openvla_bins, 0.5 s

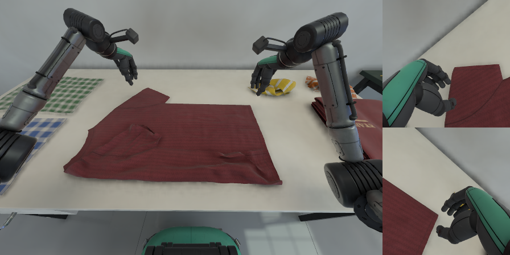R 244 -145 473, 1 64 77, 1 -77 64, 30, tips 15 24 125, 21 70 126, 4 69 126, -13 70 122, -28 72 109. L -244 -201 528, 0 65 76, 1 76 -65, 30, tips 15 -24 125, 21 -69 126, 4 -69 125, -13 -70 122, -28 -72 109. Base. Head 0 35. Camera 1184, 0 -64 -76

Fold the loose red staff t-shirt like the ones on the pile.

131 145 180 128 128 128 80 128 128 128 128 128 128 128 128 128 128 128 128 128 128 128 133 116 203 128 120 120 80 128 128 128 128 128 128 128 128 128 128 128 128 128 128 128 128 128 128 128 128
